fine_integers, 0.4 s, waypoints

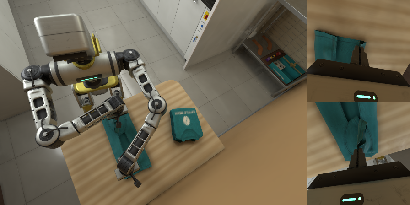R 266 75 905, -2 -9 -100, 12 -99 8, 2. L 579 57 858, 20 -4 -98, 12 -99 6, 3. Base. Camera 567 88 1768, -35 24 -91, 32 94 12
26646,7466,90455,30506,1747,-396,240,57914,5738,85783,30706,1994,3006,323,0,0,0

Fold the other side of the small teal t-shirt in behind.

26289,10458,88005,30410,1738,-466,310,57832,6842,84805,30628,1991,3087,245,0,6,1
